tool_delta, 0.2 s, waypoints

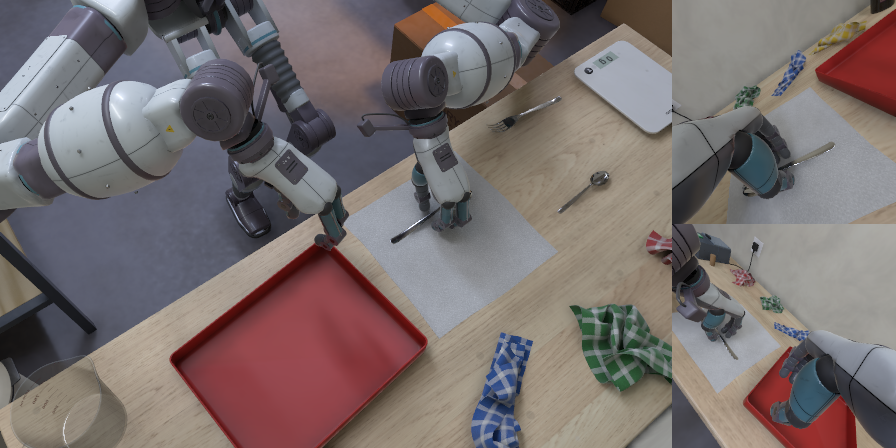R -42 785 461, 0 100 0, 82 0 -57, 44, tips 22 26 153, 30 90 155, 6 90 154. L 177 918 556, 0 100 0, -59 0 81, 22, tips 21 -37 153, 30 -79 155, 6 -80 154. Base. Camera 1790, 0 87 50, 100 0 0

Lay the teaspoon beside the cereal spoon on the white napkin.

R500501500500500500501t500499500i500499500m500500499 L501500481500500500504t500502500i500498500m500498500 B501500500
